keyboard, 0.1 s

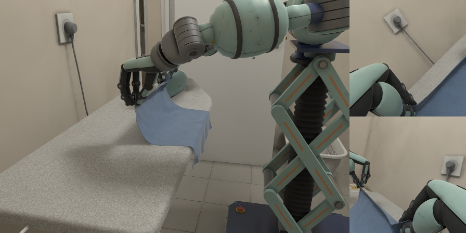R -35 224 994, -25 75 -61, -78 -53 -33, 0, tips 15 40 125, 22 50 126, 5 48 126, -12 47 122. L -95 215 729, -25 96 16, 80 30 -53, 0, tips 16 -40 125, 22 -51 126, 3 -46 125, -12 -47 122. Camera 1214, 0 34 94, 100 0 0

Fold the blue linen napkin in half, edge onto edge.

R> d13 f6 s4 i1 q1 j2 L> d13 f7 s3 i2 j3
